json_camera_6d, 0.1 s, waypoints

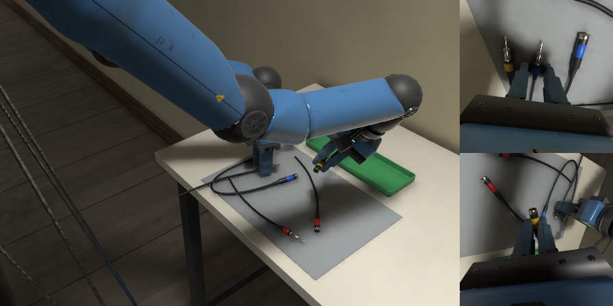R 194 18 964, -45 52 73, -74 -67 3, 12. L 79 30 1127, 2 80 60, 32 56 -76, 28. Base. Camera 1570, -2 -80 -60
{"right": {"position": [0.194, 0.018, 0.964], "rotation": [-0.501, 0.526, -0.687, -0.742, -0.670, 0.028], "gripper": 0.012}, "left": {"position": [0.079, 0.030, 1.127], "rotation": [0.946, -0.210, 0.248, 0.324, 0.559, -0.763], "gripper": 0.028}, "base": [0.000, 0.000, 0.000]}

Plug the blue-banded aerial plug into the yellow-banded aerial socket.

{"right": {"position": [0.194, 0.018, 0.964], "rotation": [-0.488, 0.529, -0.694, -0.748, -0.664, 0.020], "gripper": 0.000}, "left": {"position": [0.078, 0.032, 1.129], "rotation": [0.946, -0.212, 0.247, 0.325, 0.558, -0.763], "gripper": 0.028}, "base": [0.000, 0.000, 0.000]}
